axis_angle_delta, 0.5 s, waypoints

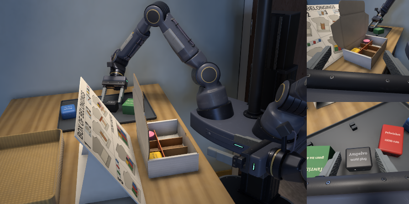R 384 -486 53, 62 44 -65, 58 -81 0, 71. L 509 220 173, 3 -100 -7, -99 -2 -13, 110. Base. Camera 1075 589 586, -61 -69 -40, -74 67 -4

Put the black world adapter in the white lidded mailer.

right position: 0.0 0.1 0.2; gripper: 4.7
left position: 0.0 0.0 0.0; rotation: -0.27 -0.96 -0.02 0.1
base: 0.0 0.0 0.0
